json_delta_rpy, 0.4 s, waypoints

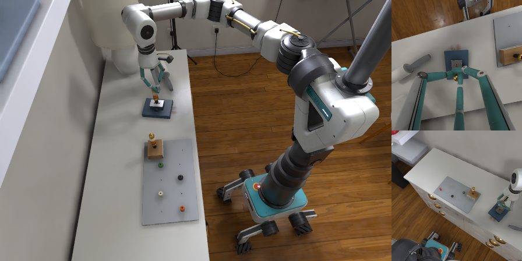R 517 -404 934, 0 1 -100, 81 59 0, 14, tips 0 -8 197, 6 -12 196, 18 1 194. Camera 533 337 1689, -14 -54 -83, -96 26 -1

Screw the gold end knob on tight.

{"arm": {"position": {"x": 3.2, "y": 2.1, "z": 0.6}, "rotation": {"roll": -0.1, "pitch": -0.4, "yaw": 0.5}, "grip": 0.17, "thumb": {"thumb_x": 0.0, "thumb_y": -15.6, "thumb_z": 2.1}, "index": {"index_x": 18.8, "index_y": 17.8, "index_z": 2.8}, "middle": {"middle_x": -35.0, "middle_y": 14.8, "middle_z": 5.5}}}
